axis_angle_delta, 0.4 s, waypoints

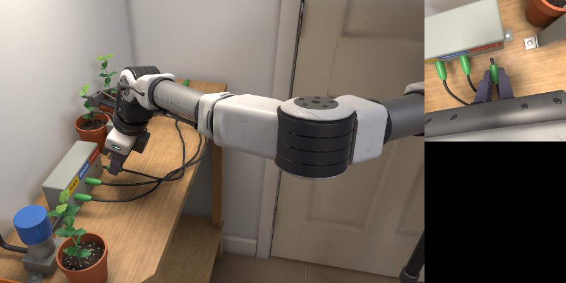R 888 29 47, 36 0 -93, -3 -100 -1, 13. Camera 563 657 626, 14 -78 -60, -98 -18 0

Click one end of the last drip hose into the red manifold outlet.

position: 1.0 0.0 0.1; rotation: -0.15 0.82 0.55 0.1; gripper: 0.0
